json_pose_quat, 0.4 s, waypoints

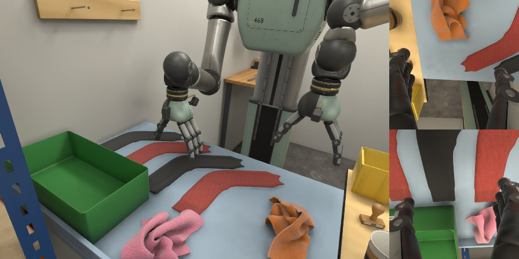R 536 -109 146, 0 -1 -100, 0 100 -1, 126, tips 0 -75 145, 23 74 147, 0 74 147, -23 74 147. L 429 234 211, 0 -1 -100, 0 -100 1, 126, tips 0 76 145, 23 -74 147, 0 -74 147, -23 -74 147. Base. Camera 1044 271 506, -76 -47 -44, -55 83 5
{"right": {"position": [0.536, -0.109, 0.146], "rotation": [0.002, 0.000, -1.000, 0.003], "gripper": 0.126, "thumb": [0.000, -0.075, 0.145], "index": [0.023, 0.074, 0.147], "middle": [0.000, 0.074, 0.147], "ring": [-0.023, 0.074, 0.147]}, "left": {"position": [0.429, 0.234, 0.211], "rotation": [0.003, 1.000, 0.000, -0.002], "gripper": 0.126, "thumb": [0.000, 0.076, 0.145], "index": [0.023, -0.074, 0.147], "middle": [0.000, -0.074, 0.147], "ring": [-0.023, -0.074, 0.147]}, "base": [0.000, 0.000, 0.000]}

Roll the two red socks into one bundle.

{"right": {"position": [0.534, -0.112, 0.146], "rotation": [0.000, 0.000, -1.000, 0.000]}, "left": {"position": [0.427, 0.230, 0.213], "rotation": [0.000, 1.000, 0.000, -0.001]}, "base": [0.000, -0.001, 0.000]}
